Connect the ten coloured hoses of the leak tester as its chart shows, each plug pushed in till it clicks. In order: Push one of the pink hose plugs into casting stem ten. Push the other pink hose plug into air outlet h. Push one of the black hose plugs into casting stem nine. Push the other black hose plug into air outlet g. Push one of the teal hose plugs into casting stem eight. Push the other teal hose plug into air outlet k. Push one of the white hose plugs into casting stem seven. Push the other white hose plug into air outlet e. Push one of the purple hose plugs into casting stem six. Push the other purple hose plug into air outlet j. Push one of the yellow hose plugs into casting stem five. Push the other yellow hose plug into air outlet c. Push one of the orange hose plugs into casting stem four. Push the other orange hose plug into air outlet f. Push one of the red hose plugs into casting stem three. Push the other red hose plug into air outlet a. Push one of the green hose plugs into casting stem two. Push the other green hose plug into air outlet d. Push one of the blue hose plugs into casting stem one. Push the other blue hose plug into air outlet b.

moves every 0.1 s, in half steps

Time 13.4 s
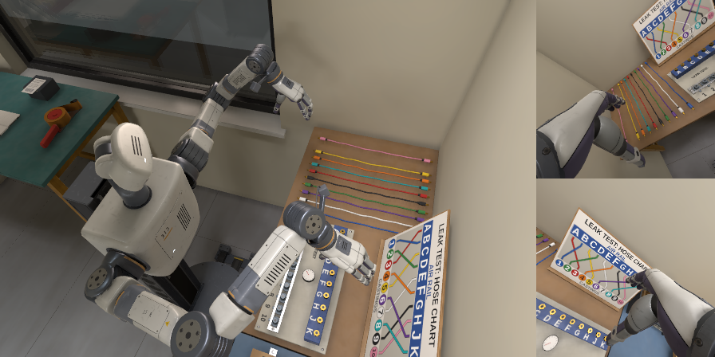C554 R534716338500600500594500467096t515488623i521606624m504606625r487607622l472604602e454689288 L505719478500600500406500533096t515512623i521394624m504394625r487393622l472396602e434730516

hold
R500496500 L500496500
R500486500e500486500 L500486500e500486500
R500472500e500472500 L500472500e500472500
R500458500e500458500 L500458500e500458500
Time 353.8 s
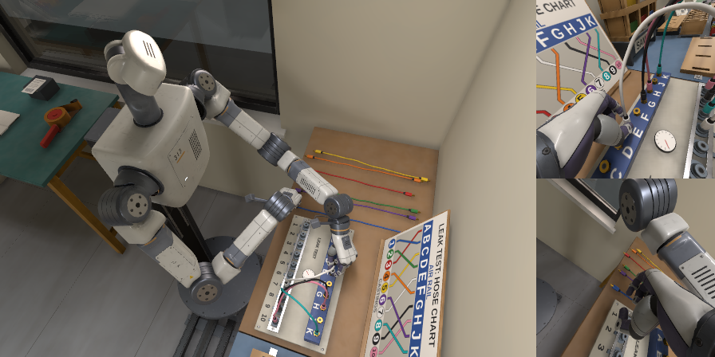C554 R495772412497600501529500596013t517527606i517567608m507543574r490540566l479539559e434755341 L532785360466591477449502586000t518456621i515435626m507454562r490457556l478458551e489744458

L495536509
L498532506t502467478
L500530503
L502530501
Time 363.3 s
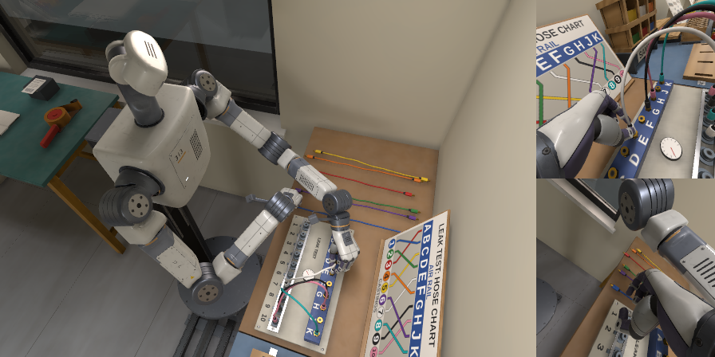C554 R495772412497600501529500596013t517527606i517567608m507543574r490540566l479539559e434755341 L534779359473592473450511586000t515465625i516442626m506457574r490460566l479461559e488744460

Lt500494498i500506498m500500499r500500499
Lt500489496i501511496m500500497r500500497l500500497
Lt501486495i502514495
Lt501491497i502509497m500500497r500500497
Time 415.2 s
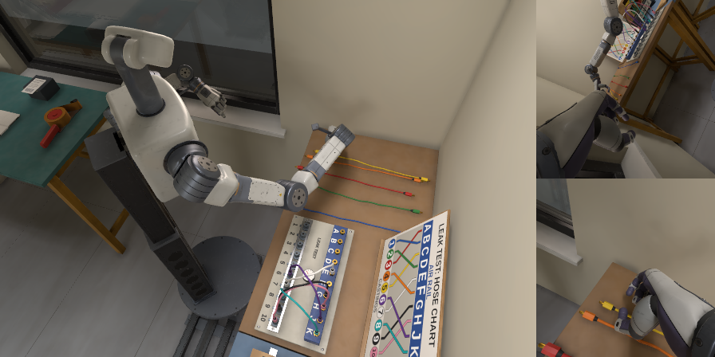C554 R540787499470595509530500595014t518527607i517567608m506543574r490540566l478539559e500740406 L428771537539592501437526573010t515471624i515435625m507456574r490460566l479461559e332741510

hold
hold
hold
hold
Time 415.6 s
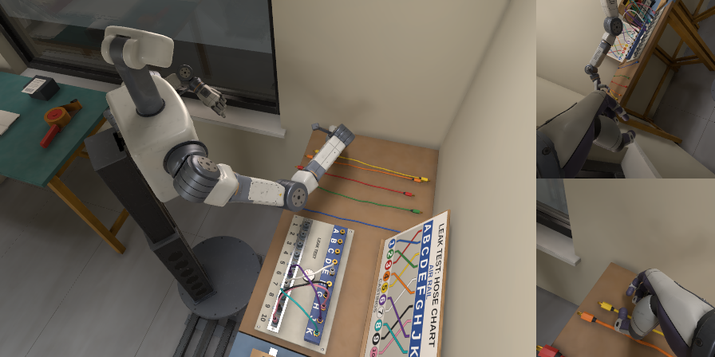C554 R540788499471595510531500595014t518527607i517567608m506543574r490540566l478539559e500740406 L428771537539592501437526573010t515471624i515435625m507456574r490460566l479461559e332741510

R486522504t500501500
R471544509
R463558512
R471550512
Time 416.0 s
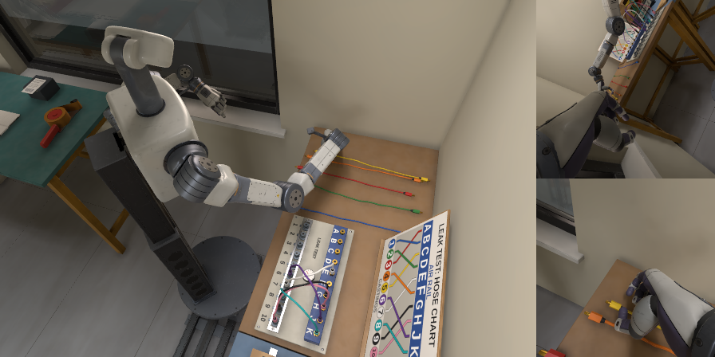C554 R535795501470595510531500595013t518527607i517567608m506543574r490540566l478539559e497743407 L428771537539592501437526573010t515471624i515435625m507456574r490460566l479461559e332741510

R481546507
R493540502
R498534499
R500526500
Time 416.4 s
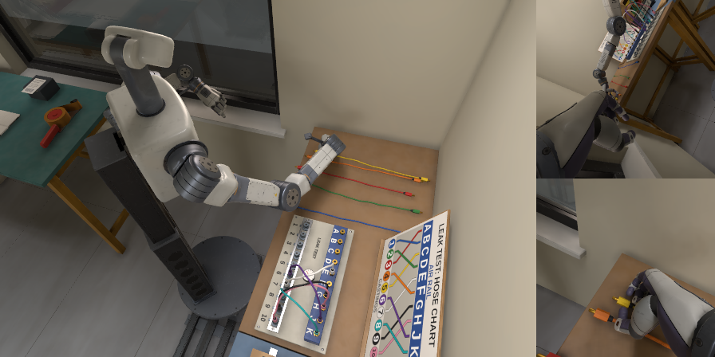C554 R534803501470595510531500595013t518527607i517567608m506543574r490540566l478539559e494744409 L428771537539592501437526573010t515471624i515435625m507456574r490460566l479461559e332741510

R500518500
R500512500
hold
hold
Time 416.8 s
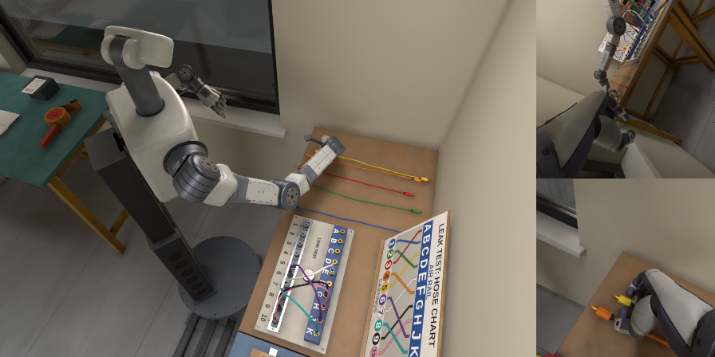C554 R534805501471595510531500595013t518527607i517567608m506543574r490540566l478539559e494744410 L428771537539592501437526573010t515471624i515435625m507456574r490460566l479461559e332741510

Rt499500499
hold
hold
R500504500t499500500
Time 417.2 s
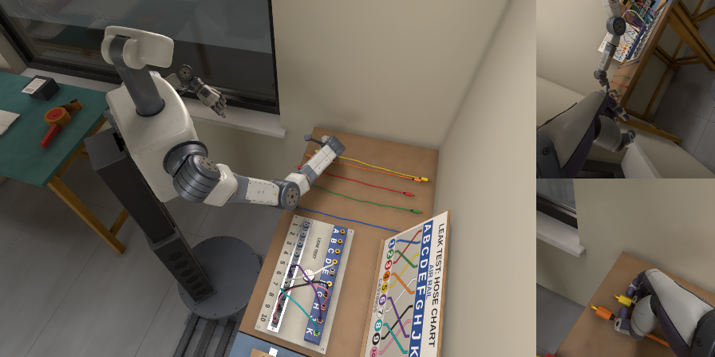C554 R534805501471595509531500595013t518527606i517567608m506543574r490540566l478539559e494744410 L428771537539592501437526573010t515471624i515435625m507456574r490460566l479461559e332741510

hold
Rt500504501i501495500
hold
Ri501495500
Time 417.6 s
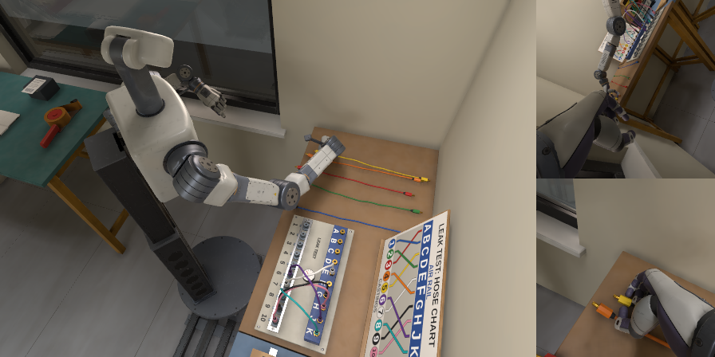C554 R534805501471595509531500595009t518529607i518563608m506543574r490540566l478539559e494744410 L428771537539592501437526573010t515471624i515435625m507456574r490460566l479461559e332741510

Rt499503500i500495500
Ri500495500
Rt499503500i500495500
Rt500504500i501495500
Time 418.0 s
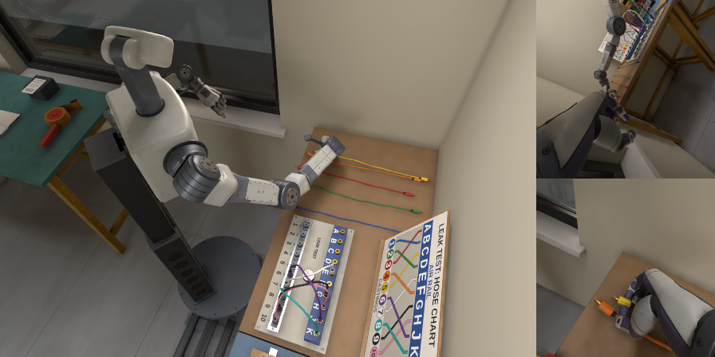C554 R534805501471595509531500595005t518531607i518558608m506543574r490540566l478539559e494744410 L428771537539592501437526573010t515471624i515435625m507456574r490460566l479461559e332741510

Rt500503500i500499500
Rt501511494i502489493m500500499r500500499l501500499
Rt502522487i504480486m500500497r500500497l501500497
R500498500t503527481i506475480
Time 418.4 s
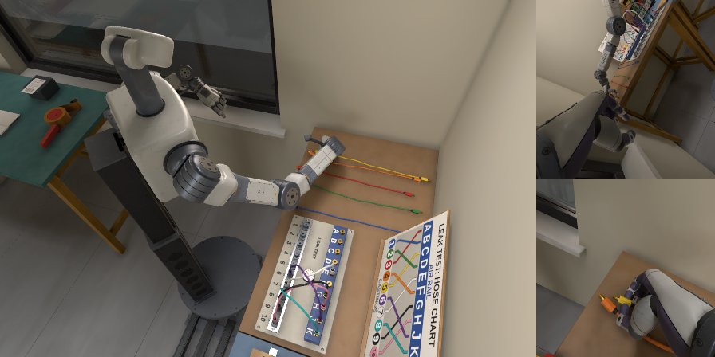C554 R534805501471595509531500595001t518534606i519557607m506543573r490540565l479539558e494744410 L428771537539592501437526573010t515471624i515435625m507456574r490460566l479461559e332741510

R498474499m500500497r500500497
R493448496t504526482m500500497r500500497l500500498
R477430487i506475481m500500497l500500498
R457430476m500500497r500500497l500501498
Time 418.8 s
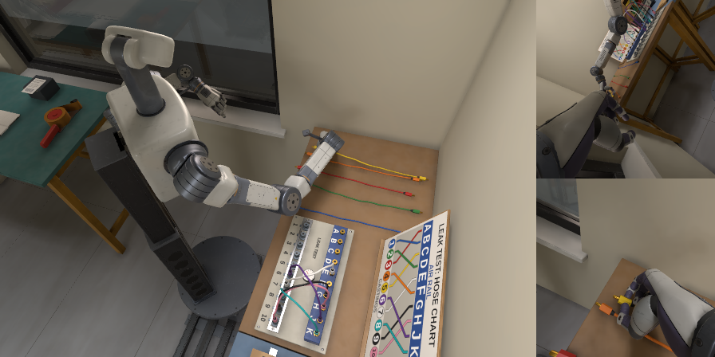C554 R531795500471595510531500595000t518535606i519557607m506543568r490540561l479540555e494745405 L428772537539592500437526573010t515471624i515435625m507456574r490460566l479461559e332741510

R451442470
R456458474m500500497r500501497l500501498
R474478487
Rm500500497r500501498l500501498
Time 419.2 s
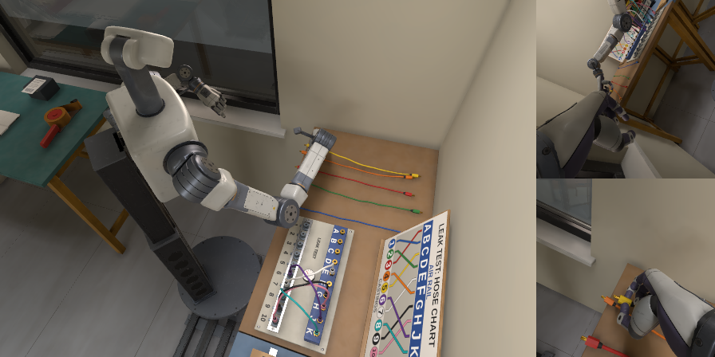C554 R524788495471595510531500595000t518535606i518557608m506543565r490540558l478541553e492749396 L428771537539592501437526573010t515471624i515435625m507456574r490460566l479461559e332741510

R500500500
hold
Rm500501499r500501499l500500499
B500500496
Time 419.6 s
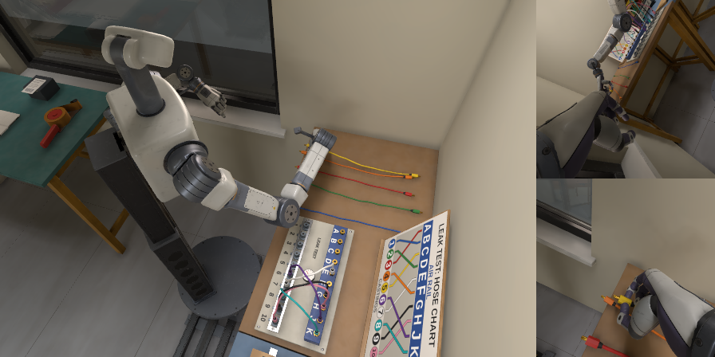C554 R524788495471595510531500595000t518536606i518557608m506544563r490541557l478542551e492749396 L428771537539592500437526573010t515471624i515435625m507456574r490460566l479461559e332741510

B500500484
Rm500501499r499501499 B500500467
B500500451
B500500439
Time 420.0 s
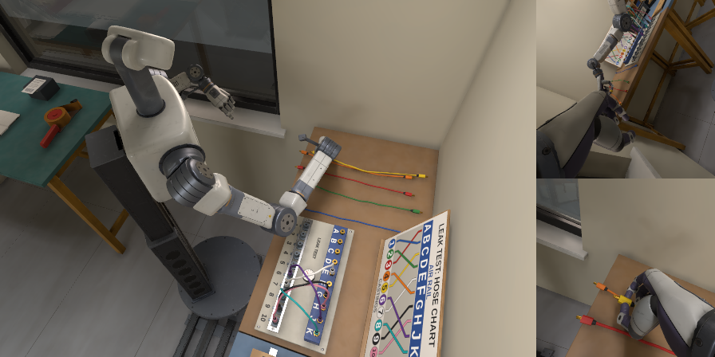C554 R529787485472595512539500592000t518535606i518557608m506545562r490542556l478541551e490749389 L437772535539592497443526578010t515471624i515435625m507456574r490460566l479461559e339741515

B500500430
B500500426
B500500427
B500500433
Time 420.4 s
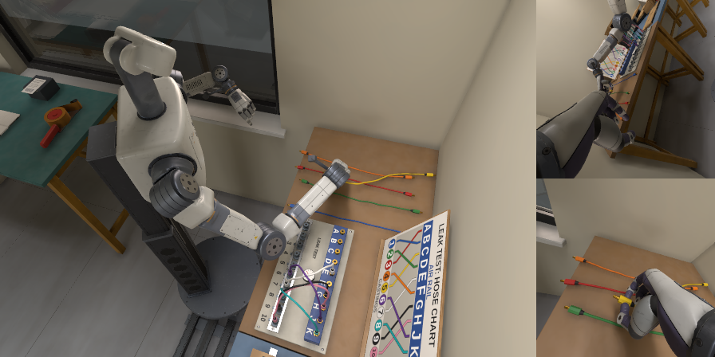C554 R540788453475595518559500581000t518535606i518557608m506545562r490542556l478541551e481749371 L461772523537592489463526589010t515471624i515435625m507456574r490460566l479461559e359741526

B500500442
B500500455
B500500471
B500500487
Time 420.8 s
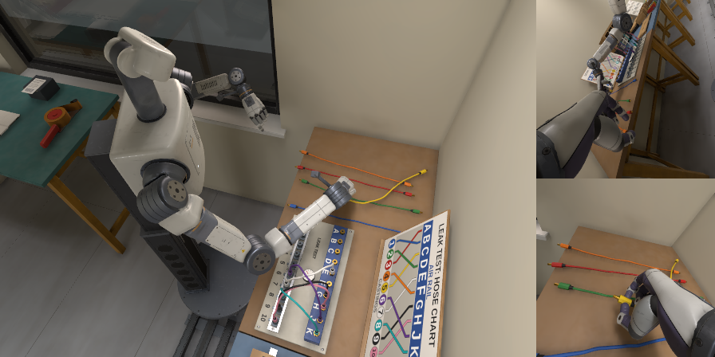C554 R542788437477595521567500574000t518535606i518557608m506545562r490542556l478541551e473749360 L472771515535592485473526593010t515471624i515435625m507456574r490460566l479461559e374741530

hold
hold
hold
hold
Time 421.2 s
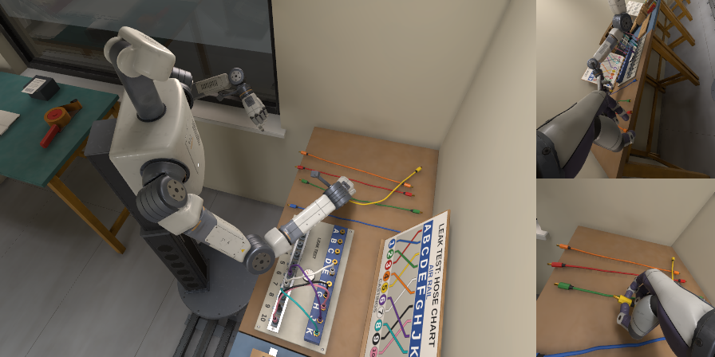C554 R542788437477595521568500574000t518535606i518557608m506545562r490542556l478541551e472749360 L472771515535592484473526593010t515471624i515435625m507456574r490460566l479461559e374741530

hold
hold
R495486496501494493500 L512500495500498503500t500504501i500496500
R491472492500488484500 L528500490
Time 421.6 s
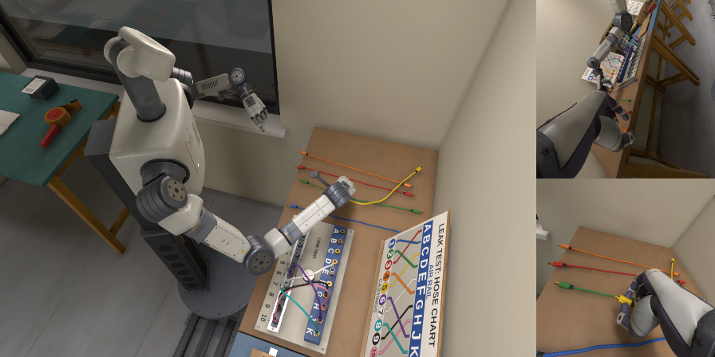C554 R542786436480596521566498575000t518535606i518557608m506545562r490542556l478541551e472749359 L474771514535593485472526593013t515473624i515433625m507456575r490460566l479461559e374741530

R488456487501482477500 L541500483500496506500
R486448485503478473500 L548500479500494506500
R485442481502476470500 L557498475501492508500
R482440481502474467500 L563498473501492508500
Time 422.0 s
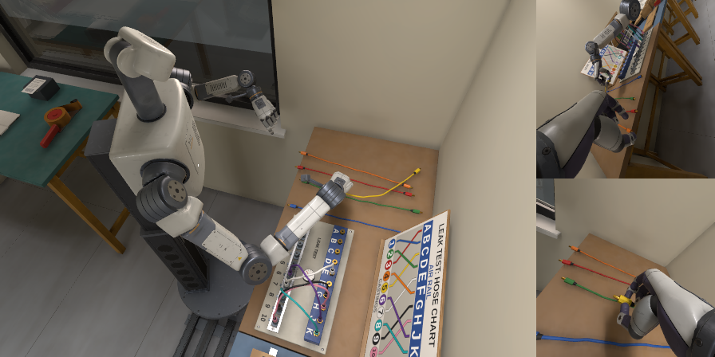C554 R540776433495598520553486584000t518535606i518557608m506545562r490542556l478541551e470749352 L484772510531594486467524591016t514475625i515431625m507456575r490460566l479461559e383743534

R482440481502474467500 L566498473501492508500
R485440481502474467500 L569500473499492507500
R486442480504474469500 L568500472501492508500
R485444481504474469500 L569500470501492508500
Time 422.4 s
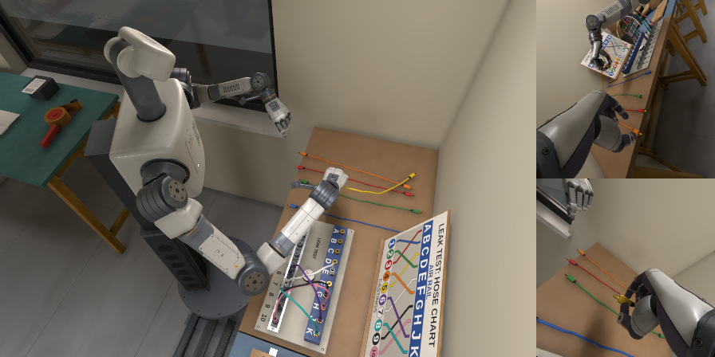C554 R537764430513597522532474591000t518536606i518557608m506545562r490542556l478541551e469748344 L497772505525596488461522590016t514475625i515431625m507456575r490460566l479461559e397745537

R483446480504474469500 L569500470499492510500
R483448480502474467500 L568498472498490509500
R483452480502474467500 L568498472499490507500
R483456480502474467500 L569500470501492508500
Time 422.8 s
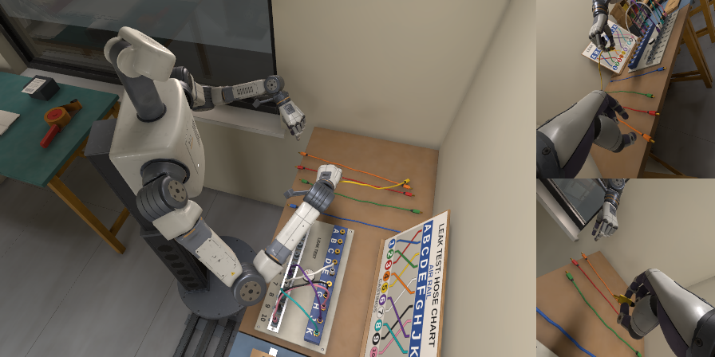C554 R534754426530591528509468594000t518536606i518557608m506545562r490542556l478541551e467745336 L510772499520597488454520587016t514475625i515431625m507456575r490460566l479461559e412747536

R483460480501474469500 L569500470501492508500e578512475
R486462480504474469500 L569500473501492508500
R486466480504474469500 L568500472501492508500
R484470478502474467500 L568498472501492508500
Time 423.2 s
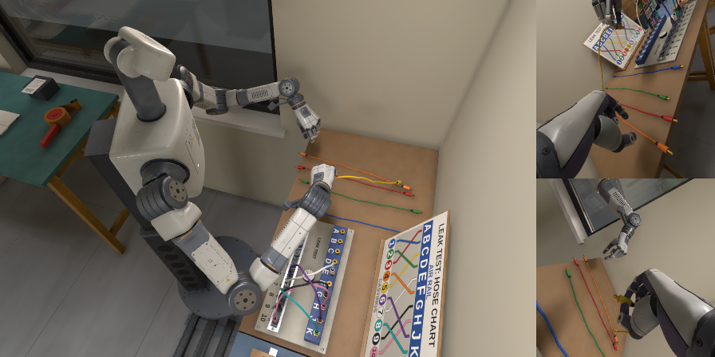C554 R532746422544583536486467593000t518536606i518557608m506545562r490542556l478541551e465743329 L523772494514598489449517584016t514475625i515431625m507456575r490460566l479461559e427749531

R483472480502474467500 L568498472501492508500
R484476478502474467500 L568500472501492508500
R486480480502472467500 L569500473501490508500
R489480479502474467500 L568500472501490508500
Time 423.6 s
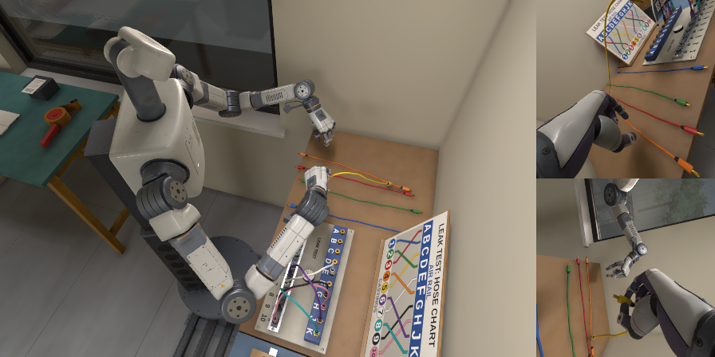C554 R529741418554571546462472588000t518536606i518557608m506545562r490542556l478541551e461741323 L537772488508599490443513581016t514475625i515431625m507456575r490460566l479461559e442748526

R487480478501474469500e483500485 L568498472499492507500
R486482480502474470500e484502488 L566500470499492507500
R486480480502474467500 L566500473501492508500
R487480478502474467500 L561500476501492508500
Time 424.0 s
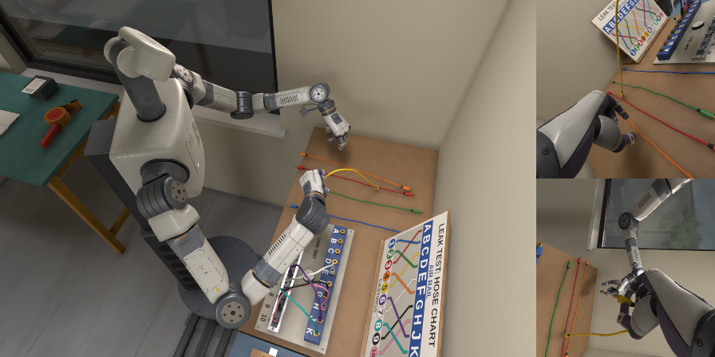C554 R527737415559558556443481580000t518536606i518557608m506545562r490542556l478541551e458741320 L549772483503599490438510578016t514475625i515431625m507456575r490460566l479461559e455744519

R487482478502474467500 L554498478500494506500
R489482479502474470500 L548498479500494506500
R489490482503478473500 L543500482502494504500
R492498485503480476500 L540500485500494503500
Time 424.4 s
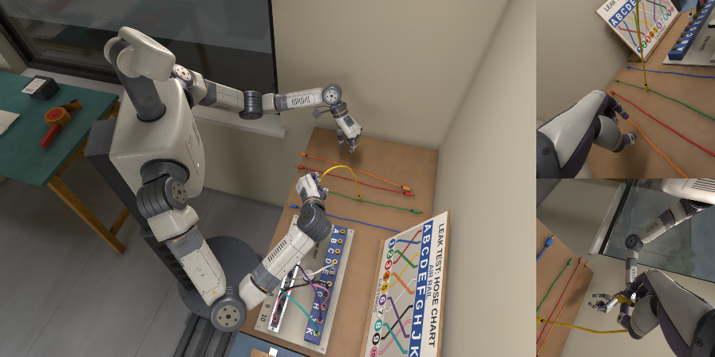C554 R525734411560545567428493569000t518536606i518557608m506545562r490542556l478541551e456740318 L559772479499600490435507575016t514475625i515431625m507456575r490460566l479461559e465739513

R494512489502484480500 L533500487500496503500
R494518492500488484500 L529500488500496503500
R495516496 L517500493
R497508497500498497500
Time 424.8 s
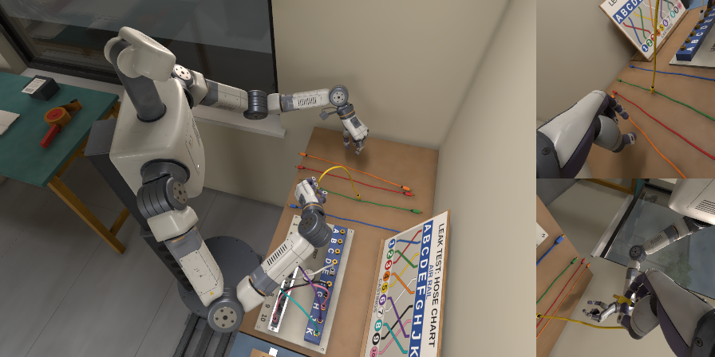C554 R524736410558539571423499564000t518536606i518557608m506545562r490542556l478541551e454742318 L563772477497599490433506574016t514475625i515431625m507456575r490460566l479461559e471736509

R500500500 L500500500500500500500
hold
L500500500
hold
hold
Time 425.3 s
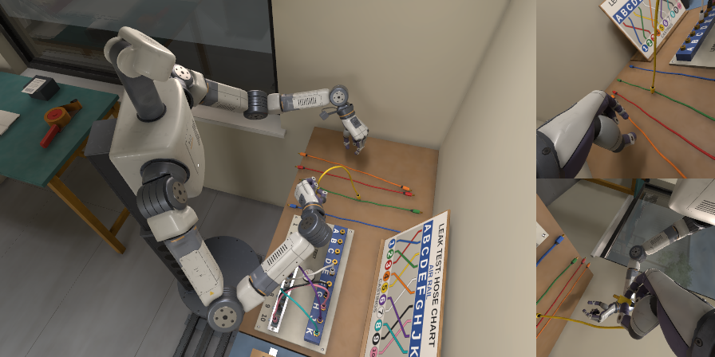C554 R524736410558539571423499564000t518536606i518557608m506545562r490542556l478541551e454742318 L563772477497599490433506574016t514475625i515431625m507456575r490460566l479461559e471736509

L500498500
hold
hold
hold
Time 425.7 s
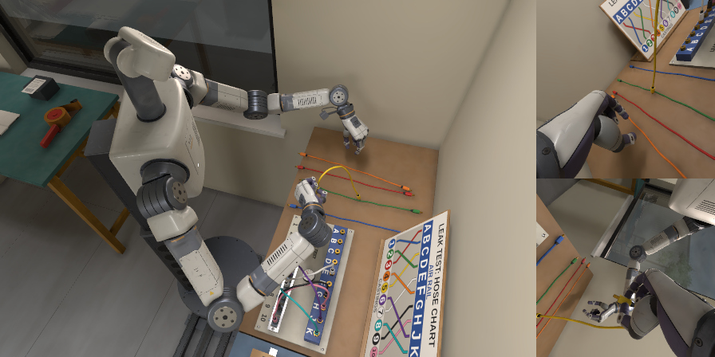C554 R524736410558539571423499564000t518536606i518557608m506545562r490542556l478541551e454742318 L563772477497599490433506574016t514475625i515431625m507456575r490460566l479461559e471736509

L507512471495496496500
L511524443489492491500
L515538417484488488500
L517538411483486485500
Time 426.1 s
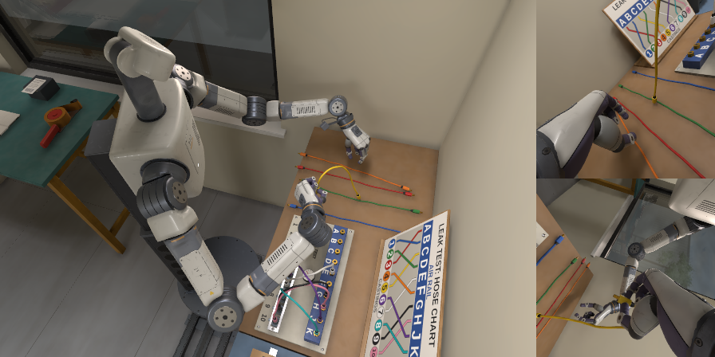C554 R524736410558539571423499564000t518536606i518557608m506545562r490542556l478541551e454742318 L566776466504598483429515569016t514475625i515431625m507456575r490460566l479461559e469739504

L516542410485486487500
L512542417486486488500
L507548432489490491500
L502552443
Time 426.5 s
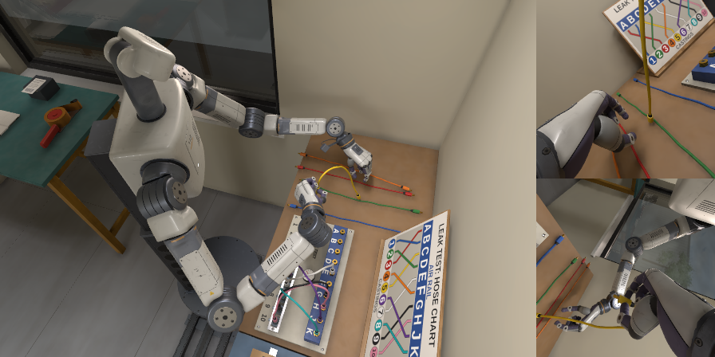C554 R524736410558539571423499564000t518536606i518557608m506545562r490542556l478541551e454742318 L569785450512596475426526562016t514475625i515431625m507456575r490460566l479461559e467745494

L500550455498498496500
L495546461
L492534466
L491524468500500500500
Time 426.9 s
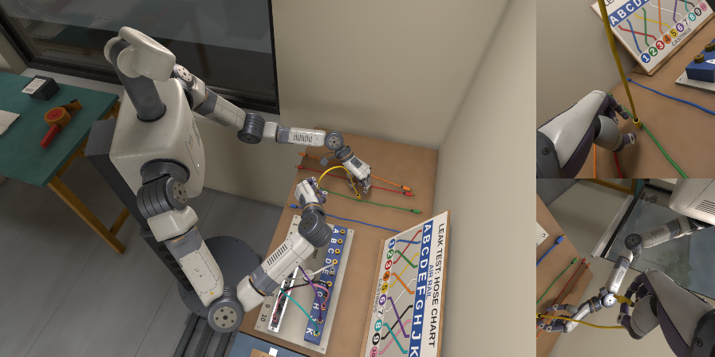C554 R524736410558539571423499564000t518536606i518557608m506545562r490542556l478541551e454742318 L568793442514596475426527561016t514475625i515431625m507456575r490460566l479461559e466747488

L491514474
L492512479
L495506488
hold
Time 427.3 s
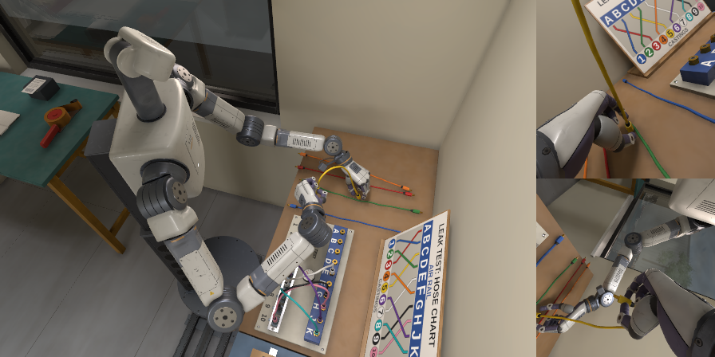C554 R524736410558539571423499564000t518536606i518557608m506545562r490542556l478541551e454742318 L566795439513596475426527561016t514475625i515431625m507456575r490460566l479461559e465748486

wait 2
L499498502t501492500i500505500
hold
Li500505500
Lt500494500i501505500
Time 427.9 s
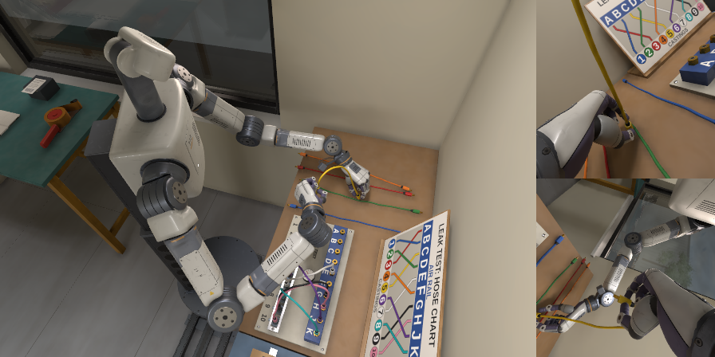C554 R524736410558539571423499564000t518536606i518557608m506545562r490542556l478541551e454742318 L566795439513596475426526561007t516468625i515436625m507456575r490460566l479461559e465748486

Rt502525483i506474479r500501500 Lt499495500i500505500
Lt499495500i500505500
Lt500496499i500504499
Lt501489496i502511496m500500497r500500498l500499499
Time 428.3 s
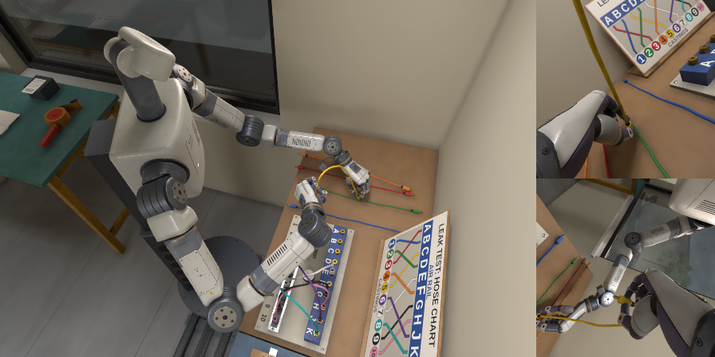C554 R524736410558539571423499564000t517536606i519557608m506545562r490543556l478541551e454742318 L566795439513596475426527561002t515465625i515439626m507456575r490460566l479461559e465748486

Lt502481492i503518493r500500497l500500497
Lt503479491i504519492m500500497
Lt503479492i503519493m500500497r500500497l501500497
Lm500500497r500500497
